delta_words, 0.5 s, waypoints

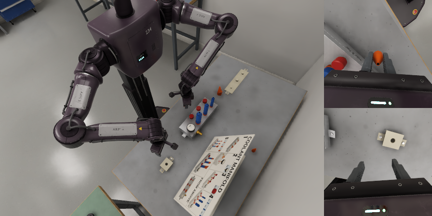R -107 876 275, 0 100 0, -38 0 -92, 68. L 46 933 575, 0 100 0, -6 0 100, 24. Base. Camera 1848, -10 85 51, 99 12 0

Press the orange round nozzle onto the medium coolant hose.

R right 0 tipaway 0 L right 50 up 126 near 30 tipaway 0 close 12
